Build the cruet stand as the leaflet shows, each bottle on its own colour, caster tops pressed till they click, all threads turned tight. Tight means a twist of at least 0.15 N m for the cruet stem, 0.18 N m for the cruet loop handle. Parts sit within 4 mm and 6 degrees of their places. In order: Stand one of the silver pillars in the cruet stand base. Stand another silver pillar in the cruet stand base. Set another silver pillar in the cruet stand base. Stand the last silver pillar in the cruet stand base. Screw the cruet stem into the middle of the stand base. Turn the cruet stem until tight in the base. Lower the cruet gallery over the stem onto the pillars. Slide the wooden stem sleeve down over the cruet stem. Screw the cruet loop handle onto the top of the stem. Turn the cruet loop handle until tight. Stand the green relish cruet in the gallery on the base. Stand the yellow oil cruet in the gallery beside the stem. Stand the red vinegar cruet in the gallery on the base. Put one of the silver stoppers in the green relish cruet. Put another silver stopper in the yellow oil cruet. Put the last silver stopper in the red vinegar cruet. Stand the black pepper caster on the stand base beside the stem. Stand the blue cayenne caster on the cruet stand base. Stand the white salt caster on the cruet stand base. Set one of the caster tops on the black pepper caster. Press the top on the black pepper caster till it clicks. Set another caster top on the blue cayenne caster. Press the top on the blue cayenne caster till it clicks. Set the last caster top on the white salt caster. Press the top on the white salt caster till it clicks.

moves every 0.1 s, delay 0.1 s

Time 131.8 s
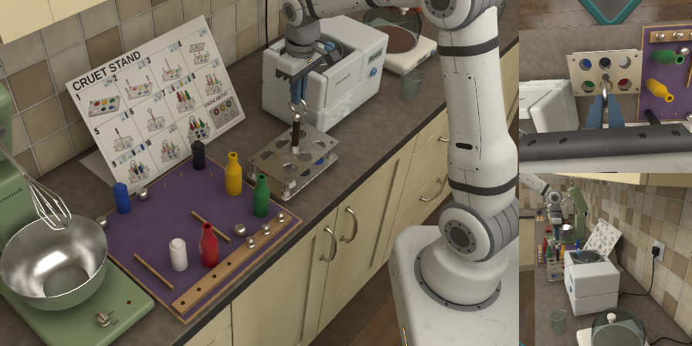C544 R523697511500600499434500425007e574596446

hold
R499500500500497500540
R499500500500494500540
R499500500500489500540
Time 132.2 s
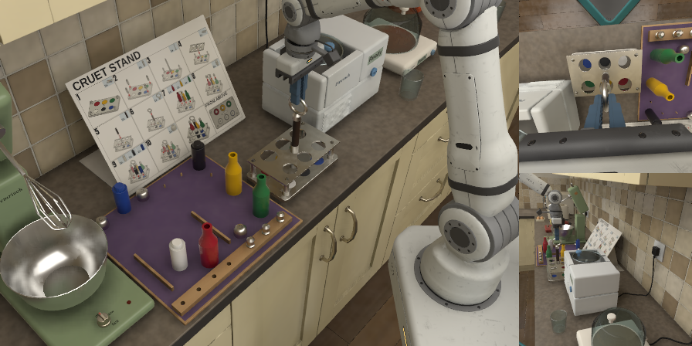C544 R523697511500600499435500424013e574596446

R500500500500481500538
R501499500500464500500
R500500500500449500500
R500500500499441500500
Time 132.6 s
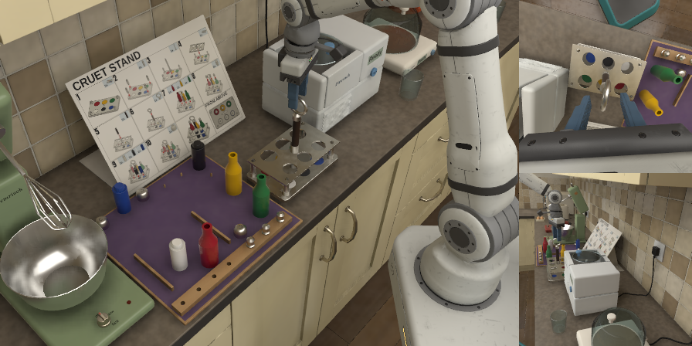C544 R523697511500600500469500405047e574596446

R500500500499439500500
R500500500500439500500
R500500499500439500500
R500499499499439500500
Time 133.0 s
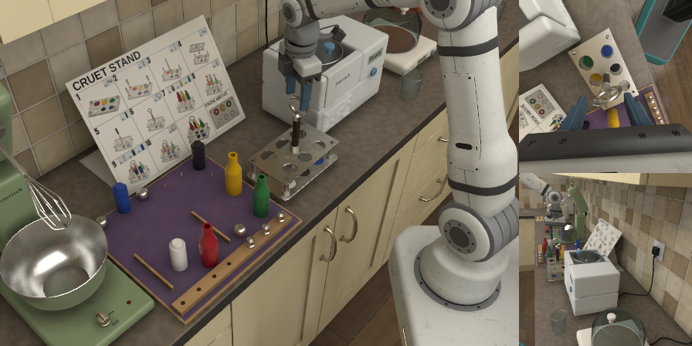C544 R523697511500600501553500415056e574596446

R500499500499439500500
R500500501500439500500
R500500500500439500500
R500500500499439500500
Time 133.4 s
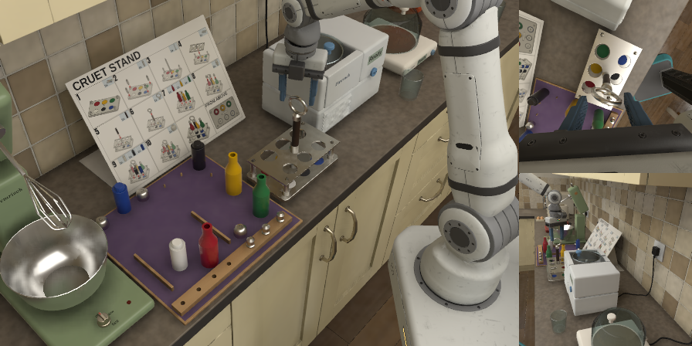C544 R523697511500600501599500487056e574596446

R500500500499439500500
R500500500500439500500
R500499500500439500500
R500499500500439500500
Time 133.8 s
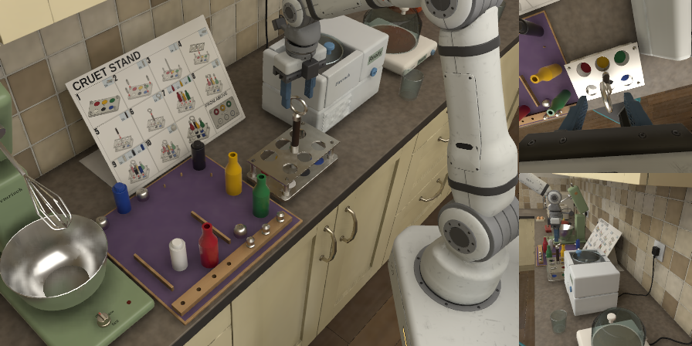C544 R523697511499600500573500568056e574596446

R500500501500439500500
R500500500499439500500
R500500500499439499500
R500500500500439500500
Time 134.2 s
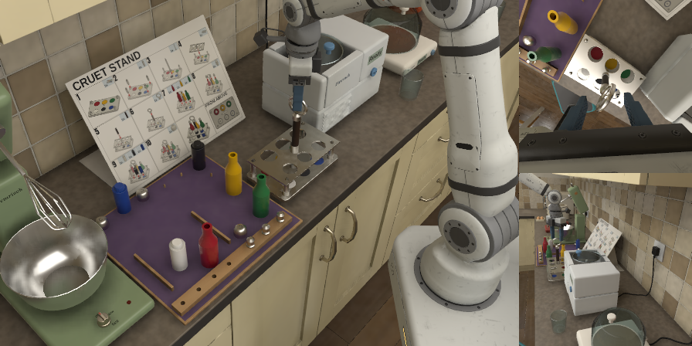C544 R523697511499600500494500600056e574596446

R500500499500439500500
R501500499500439500500
R500500500500439500500
R500500501499439500500
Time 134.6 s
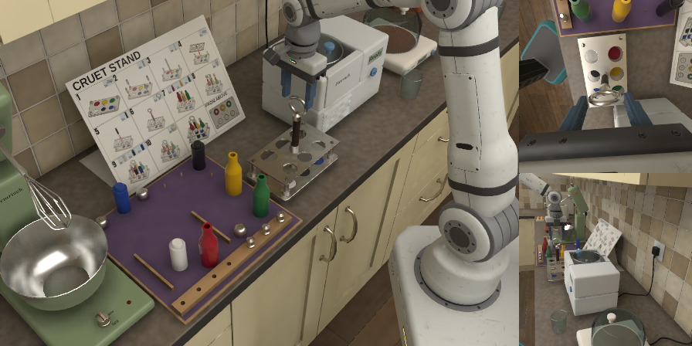C544 R523697511500600500419500559056e574596446

R500500500499439500500
R501500500500439500500
R500500500500443500500
R500499500500464500500
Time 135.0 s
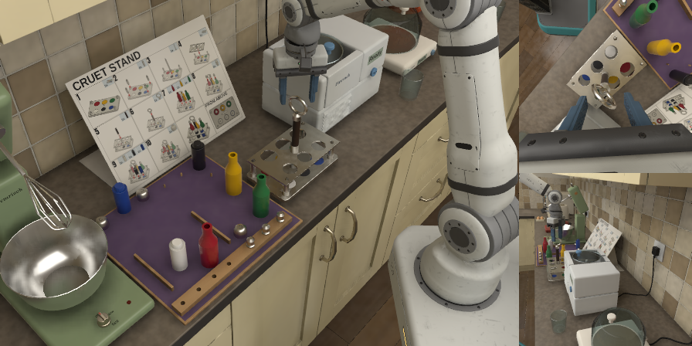C544 R523697511500600500403500476056e574596446

R500500500500486500500
hold
hold
R500500500500501500460
R500500500500502500460
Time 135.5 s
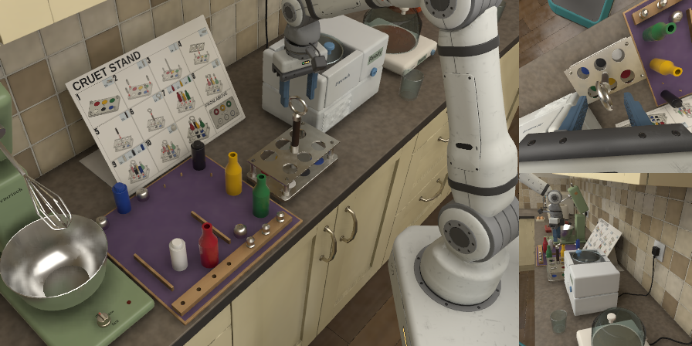C544 R523697511500600500411500455056e574596446

R500499500500504500460
R500499500500505500460
R500500500500508500460
R500500500500514500500
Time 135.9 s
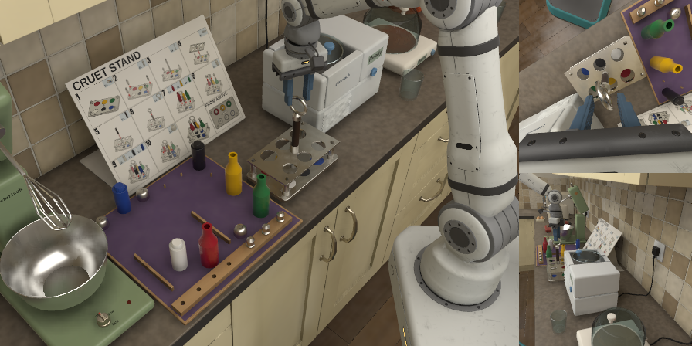C544 R523697511500600500409500460031e574596446

R500500500500531500500
R499500499500549500500
R498500500500559500500
R498500500501562500500
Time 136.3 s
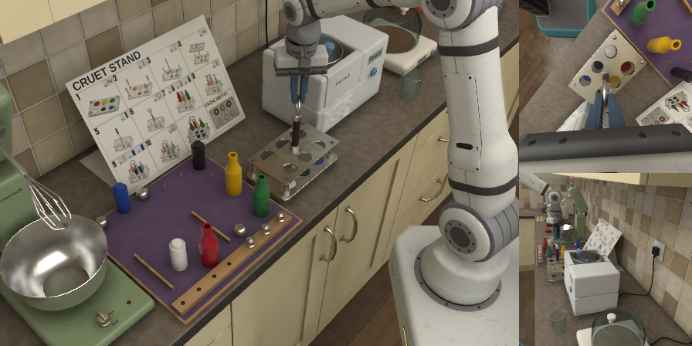C544 R523697511500600499400500501007e574596446

R498500500501562500500
R498500500501562500500
R498500500501562500500
R497500500501562500500
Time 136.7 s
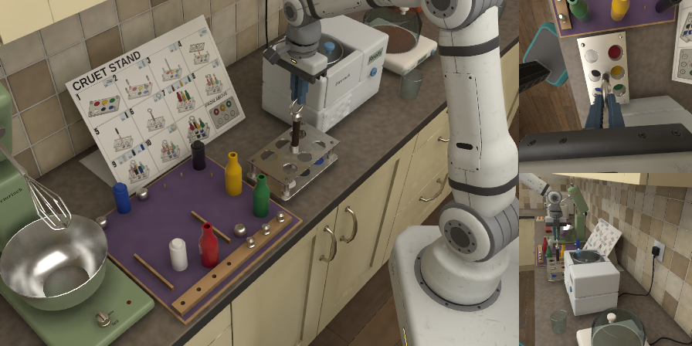C544 R523697511500600499437501578007e574596446

R497500500501562500500
R497500500501562500500
R497500501501562500500
R497500501501562500500
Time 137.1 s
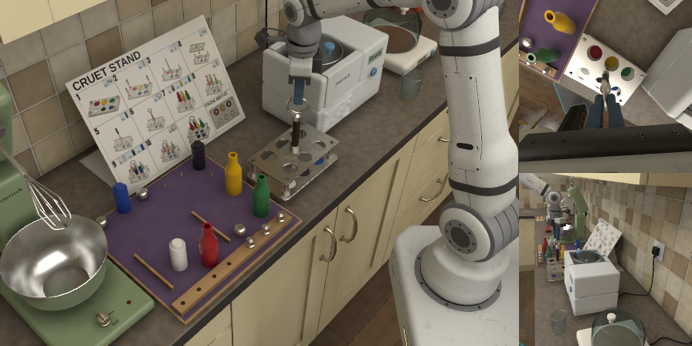C544 R523697511500600500521500598007e574596446

R497500501501562501500
R498500501501562501500
R498500501502562500500
R498500501502562500500
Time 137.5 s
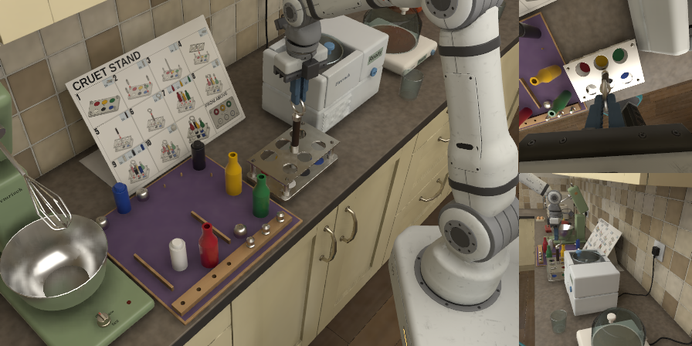C544 R523697511500600500589500546007e574596446

R498500501501562500500
R498500501501562501500
R498500501502562501500
R499500501502562500500
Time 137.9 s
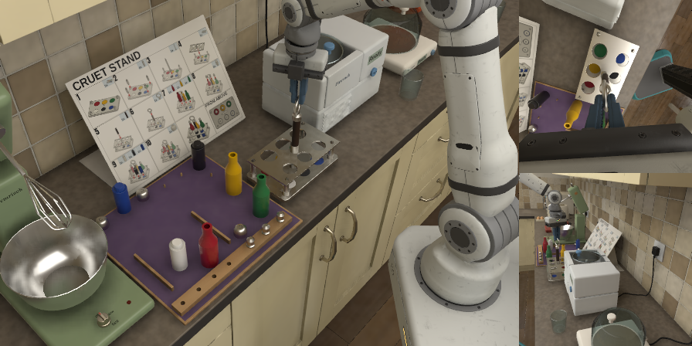C544 R523697511501600500592499460007e574596446

R499500501501562500500
R499500501501562500500
R499500501501561500500
R499500501501561500500
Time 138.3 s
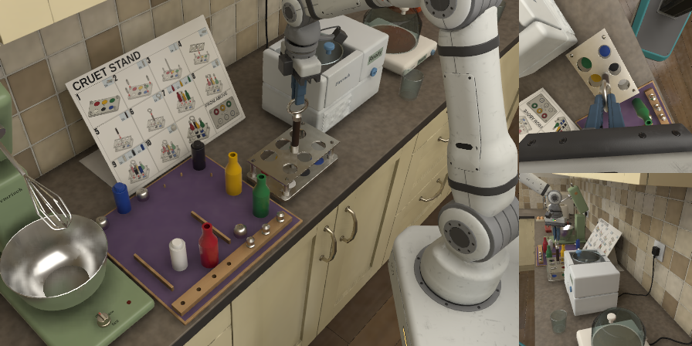C544 R523697511500600500526499404007e574596446

R499500500501561500500
R499500500501558500500
R499500500501537500500
R499500500500514500500
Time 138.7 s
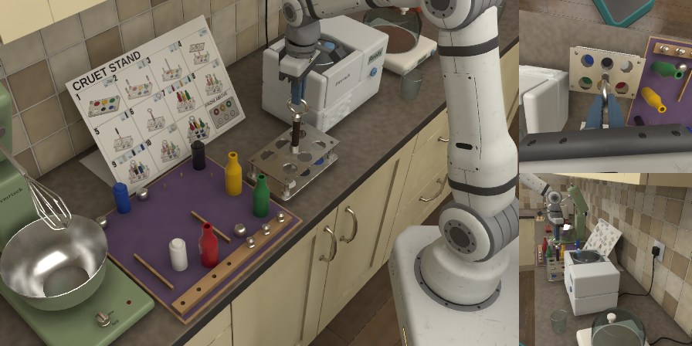C544 R523698511500600499444500417007e574596446

R499500500500502500500
hold
R499500500500500500540
R499500500500498500540
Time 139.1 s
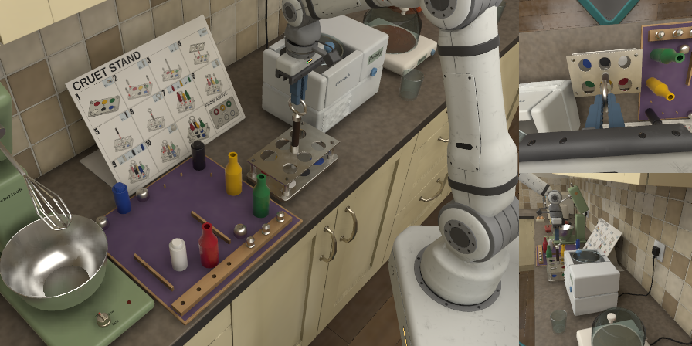C544 R523698511500600500434500425007e574596446

R499500500500495500540
R500500500500489500537
R500500500500481500500
R500500500500464500500
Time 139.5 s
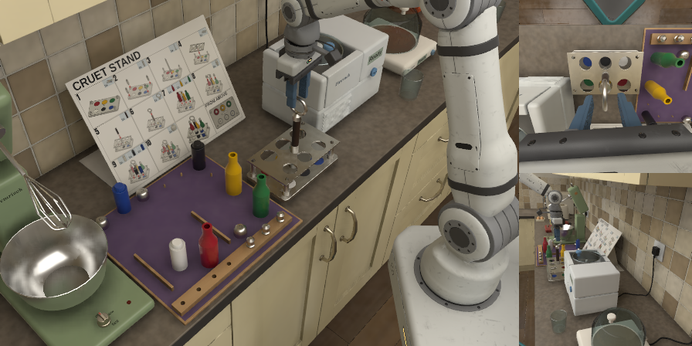C544 R523698511500600500442500418041e574596446

R500500500499449500500
R501500500499441500500
R501500500500439500500
R500499500500439500500
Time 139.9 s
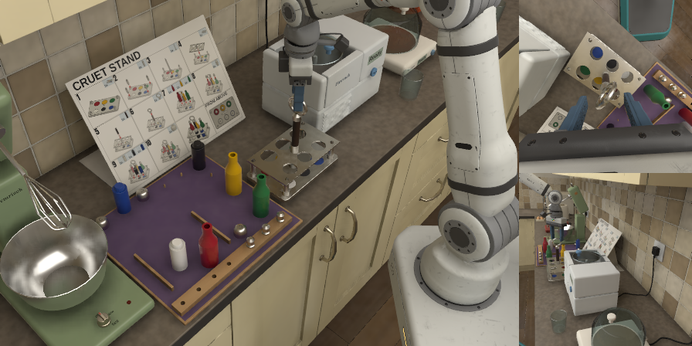C544 R523698511500600500511500401056e574596446

R500499499499439500500
R500500500499439500500
R500500500500439500500
R500500500500439500500
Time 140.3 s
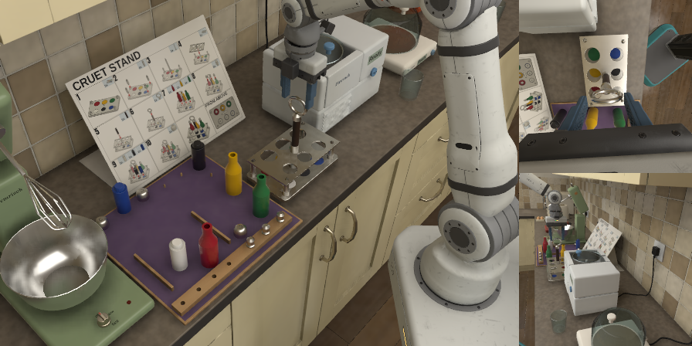C544 R523698511500600500584500446056e574596446

R500500500499439500500
R500500501499439500500
R500500501500439500500
R500499500500439500500
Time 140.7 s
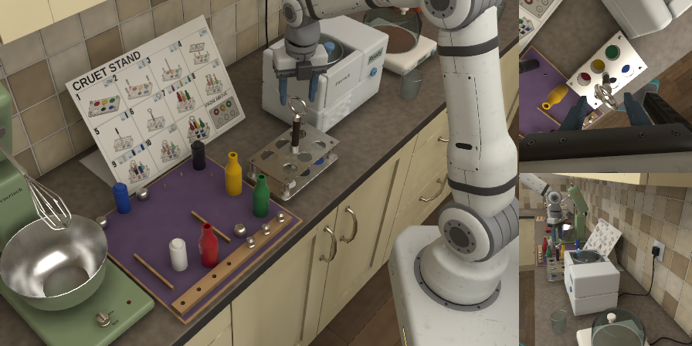C544 R523698511500600500595500530056e574596446

R500499499500439500500
R500500500499439500500
R500500500499439500500
R500500500500439500500
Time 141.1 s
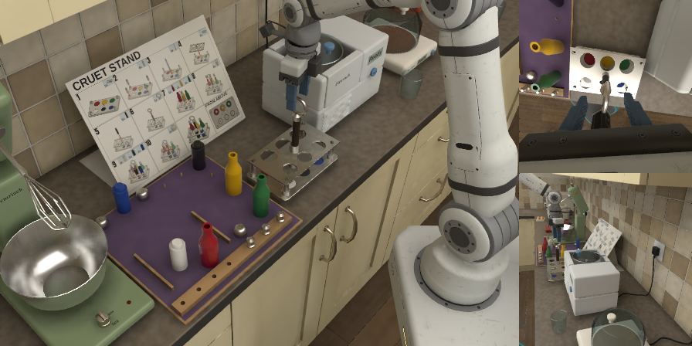C544 R523698511499600500537500593056e574596446

R500500500500439500500
R500500500500439500500
R500500500500439500500
R500500500500439500500
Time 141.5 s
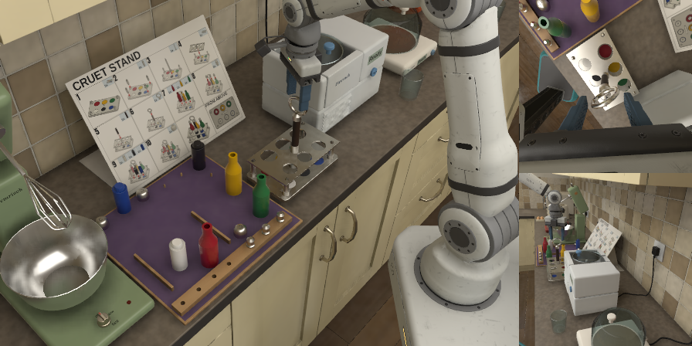C544 R523698511499600500452500588056e574596446

R500499500500439500500
R500500500499439500500
R500500500499439500500
R500500500500439500500
